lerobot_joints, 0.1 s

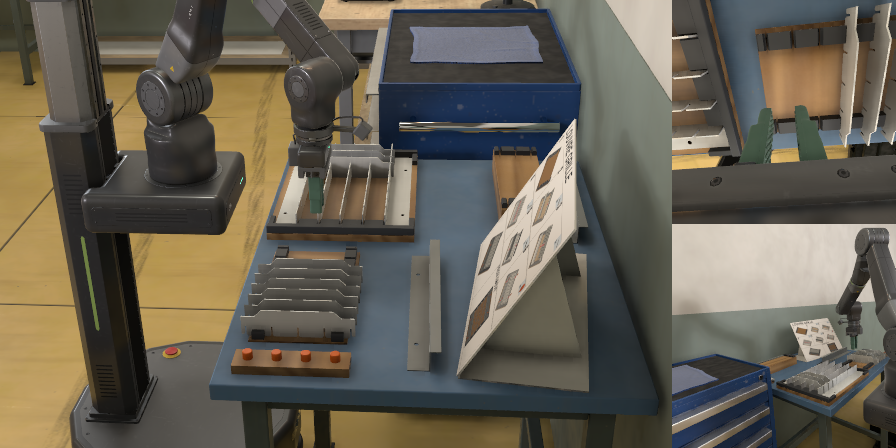R joints 35 33 96 1 51 -35, 385 -302 121, 0 1 -100, 0 -100 -1, 20. Torso joints 464. Base. Camera 584 -1818 853, -10 89 -45, 100 9 -3
{"j1.pos": 34.7, "j2.pos": 33.1, "j3.pos": 96.2, "j4.pos": 0.6, "j5.pos": 51.0, "j6.pos": -34.9, "grip.pos": 18, "t1.pos": 464.2, "forward.pos": 0.0, "left.pos": 0.0, "turn_left.pos": 0.0}

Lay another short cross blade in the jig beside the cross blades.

{"j1.pos": 40.4, "j2.pos": 37.7, "j3.pos": 90.4, "j4.pos": 0.0, "j5.pos": 52.1, "j6.pos": -40.3, "grip.pos": 18, "t1.pos": 464.2, "forward.pos": 0.1, "left.pos": -0.2, "turn_left.pos": 0.0}
